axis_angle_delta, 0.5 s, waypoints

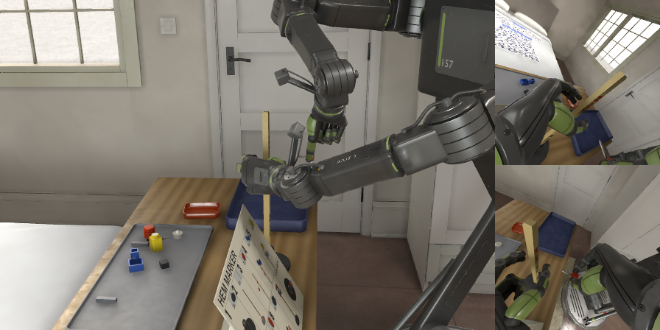R 383 -110 290, 19 -14 -97, -65 -76 -2, 2, tips 15 33 124, 16 56 126, 6 45 63, -10 42 56, -22 41 51. L 465 -165 267, -59 -78 -23, -80 60 -1, 43, tips 15 -18 124, 24 -76 125, 6 -76 126, -10 -40 66, -21 -39 60. Base. Camera 992 901 712, -39 -85 -35, -91 42 -3

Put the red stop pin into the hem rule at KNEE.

right position: 3.5 -2.3 3.4; rotation: 0.58 0.45 0.68 2.7; gripper: 0.0; thumb: 0.1 1.2 -0.4; index: 0.2 -1.2 -0.4; middle: 0.0 0.0 0.0; ring: 0.0 0.0 0.0; little: 0.0 0.0 0.0
left position: 0.0 0.0 0.0; rotation: 0.97 -0.18 0.14 0.1; gripper: 4.3; thumb: 0.0 0.0 0.0; index: 0.0 -0.1 0.0; middle: 0.0 0.0 0.0; ring: 0.0 0.0 0.0; little: 0.0 0.0 0.0
base: 0.0 0.0 0.0
